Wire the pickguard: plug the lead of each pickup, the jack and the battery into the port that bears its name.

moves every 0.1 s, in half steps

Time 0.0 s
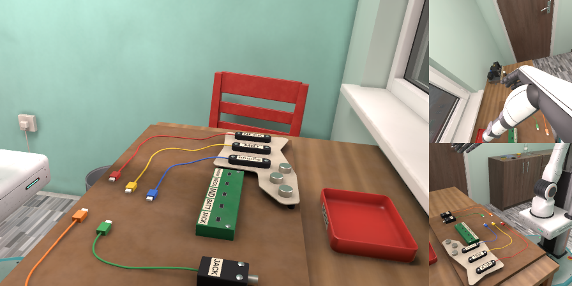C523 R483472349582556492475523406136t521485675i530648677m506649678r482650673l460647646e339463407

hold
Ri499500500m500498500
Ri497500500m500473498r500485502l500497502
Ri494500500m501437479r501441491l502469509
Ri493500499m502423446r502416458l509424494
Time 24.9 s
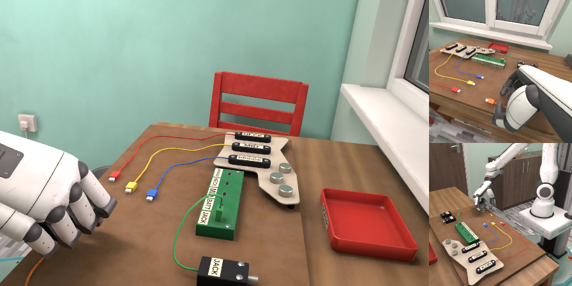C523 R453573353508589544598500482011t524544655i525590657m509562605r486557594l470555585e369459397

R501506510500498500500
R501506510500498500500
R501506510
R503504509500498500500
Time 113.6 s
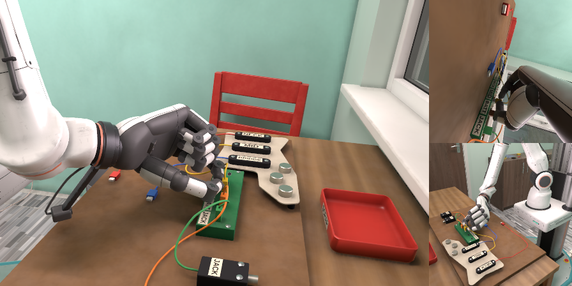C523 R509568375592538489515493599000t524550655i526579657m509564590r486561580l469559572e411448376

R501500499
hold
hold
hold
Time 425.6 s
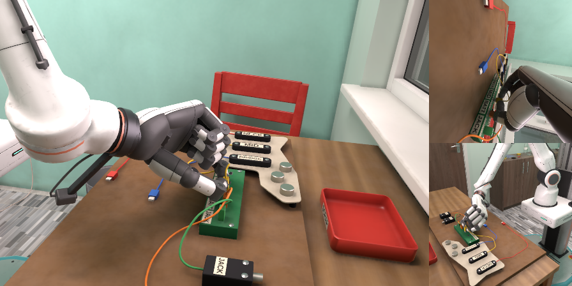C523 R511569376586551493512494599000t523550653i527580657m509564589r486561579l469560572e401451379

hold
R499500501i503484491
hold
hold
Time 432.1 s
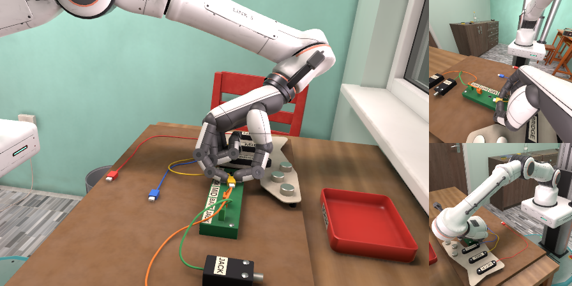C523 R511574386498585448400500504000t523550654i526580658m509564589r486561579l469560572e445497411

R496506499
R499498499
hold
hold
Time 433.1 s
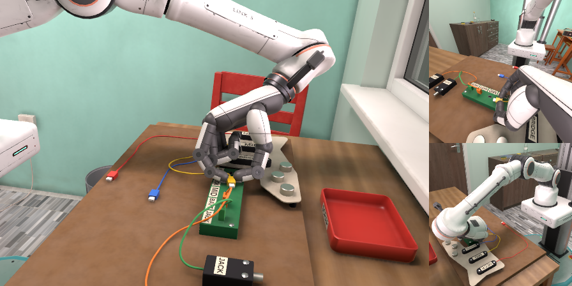C523 R511574386498586448400500504000t524550654i526579657m509564589r486561579l469560572e445497411

Rt500499500i500500501
Ri500501500
Rt500498500i500502500
Rt500498500i500502499
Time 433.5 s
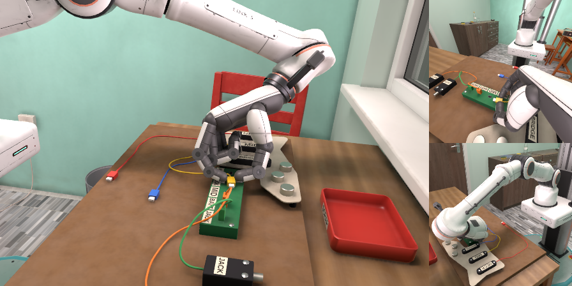C523 R511574386498586448400500504003t523549654i526581658m509564589r486561579l469560572e445497411

Rt500497500i499503500
Rt501494500i499507499m500498507r500499502l500500503
Rt501496500i500505499m500499508r500497509l501497507
Ri500503499m500500508r500498506l500498505
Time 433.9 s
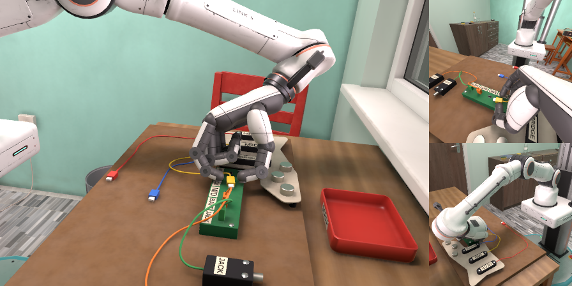C523 R511574386498586448400500504010t524544654i525587657m509563595r486559582l469559575e445497411

Rt500502500m500500508r500499504l501497507
Rm500500503r500497505l500500504
R499496499m500500503l501500502
Rm500500503r500498504l501500502
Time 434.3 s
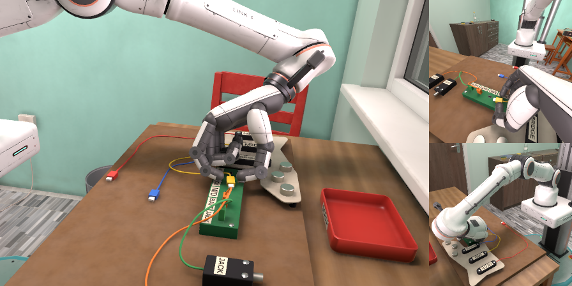C523 R511574386498585448400500504009t524545654i525588656m509563601r486555591l469557581e445497411

Rr500501502l501499503
Rr500501502
Rm500499502r500501502
R496496499
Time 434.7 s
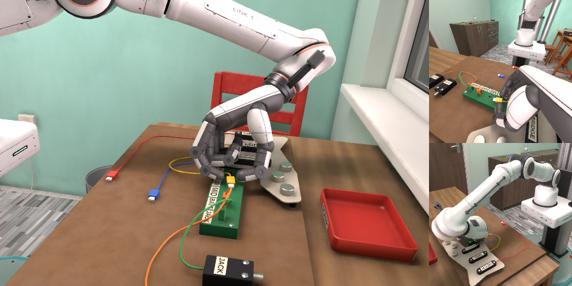C523 R511574386498585448400500504008t524546654i525588657m509562604r486556593l470556584e445497411

R496494499
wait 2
R499498499
hold
R499498499503498500500
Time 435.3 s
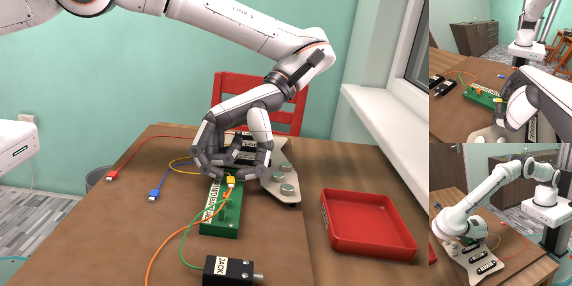C523 R511574386498586448400500504008t524546654i525588657m509562605r486557593l470556585e445497411

R499498499508490500500
R500498500514482500500
R499500501
R497500500503496500500
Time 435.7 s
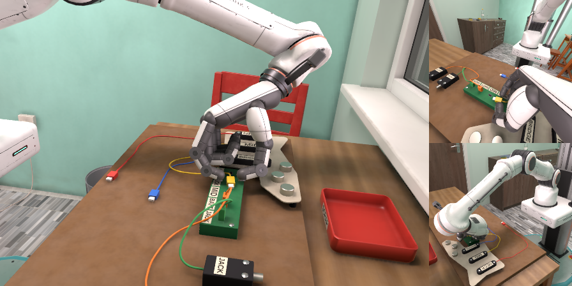C523 R511574386502589454400500495008t524546654i525588657m509562605r486557593l470556585e443492411

hold
R499498499
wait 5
R497500497
hold
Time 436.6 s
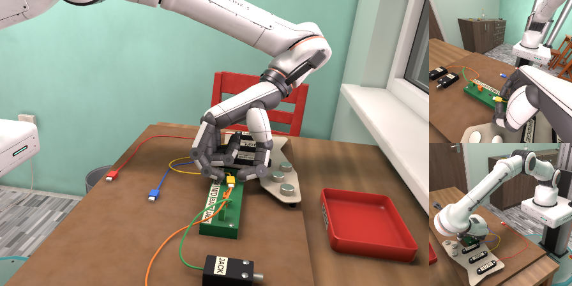C523 R511574386502589454400500495008t524546654i525588657m509562605r486557593l470556585e443492411

hold
hold
Rt500504500i500495500
hold
Rt500504500i500495500
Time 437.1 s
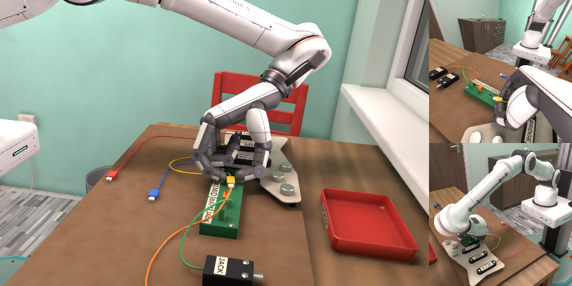C523 R511574386502589454400500495002t524549654i525584657m509562605r486557593l470556585e443492411

Rt500503500i501495500
Ri501495500
Rt500499500i500499499
Rt501502498i501497497m500500498r500501498l500500498
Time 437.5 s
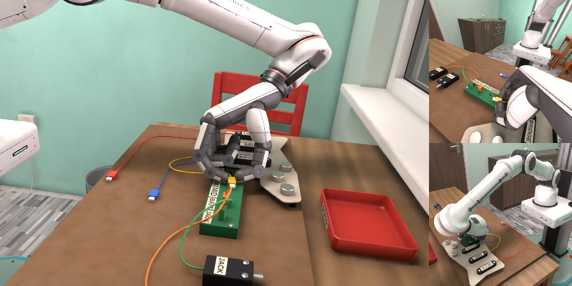C523 R511574386502589454400500495001t524549655i526581657m509562605r486557593l470556585e443492411

Rt501506497i501494496m500499495r500500496l501500496
Rt501508496i501493496r500500496l501501496
Ri501494497m500500495r500500496l501501496
Rt501508497i501492497m500500495r500500496l501501496
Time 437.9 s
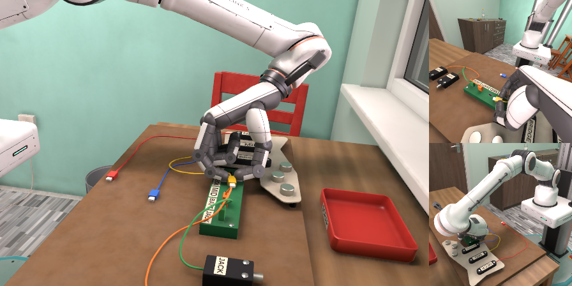C523 R511574386502589454400500495000t524550653i526581656m509561599r486557588l470557580e443492411

Rr500501496
Rm500500496r500501496l500501497
Rm500500496r499501496l500501497
hold
